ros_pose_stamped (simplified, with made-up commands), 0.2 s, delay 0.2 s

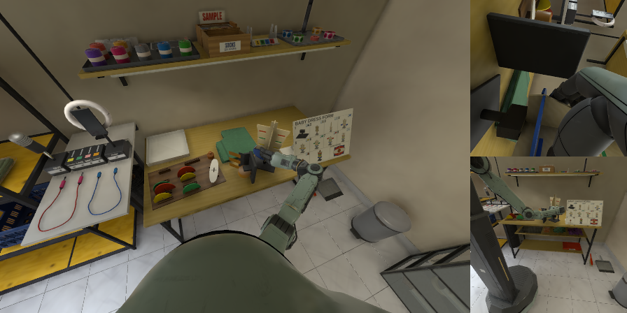R 671 -339 932, 90 -6 -44, 16 97 18, 115, tips 19 -17 146, 27 124 150, 5 124 150, -16 136 140. Base. Head -10 49. Camera 107 -14 1629, 64 -11 -76, -17 -99 0
pose: {position: {x: 0.6713, y: -0.3394, z: 0.9317}, orientation: {x: 0.113, y: 0.841, z: 0.033, w: 0.528}}
gripper: {position: 0.1152}
thumb: {thumb_x: 0.0194, thumb_y: -0.0174, thumb_z: 0.1456}
index: {index_x: 0.0273, index_y: 0.1238, index_z: 0.1496}
middle: {middle_x: 0.0051, middle_y: 0.1241, middle_z: 0.1500}
ring: {ring_x: -0.0162, ring_y: 0.1361, ring_z: 0.1396}
base: {forward: 0.0000, left: 0.0000, turn_left: 0.000}
head: {pan: -0.173, tilt: 0.859}

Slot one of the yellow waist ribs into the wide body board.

pose: {position: {x: 0.6437, y: -0.3367, z: 0.9450}, orientation: {x: 0.113, y: 0.841, z: 0.033, w: 0.528}}
gripper: {position: 0.1151}
thumb: {thumb_x: 0.0194, thumb_y: -0.0133, thumb_z: 0.1471}
index: {index_x: 0.0273, index_y: 0.1241, index_z: 0.1495}
middle: {middle_x: 0.0052, middle_y: 0.1247, middle_z: 0.1499}
ring: {ring_x: -0.0161, ring_y: 0.1317, ring_z: 0.1427}
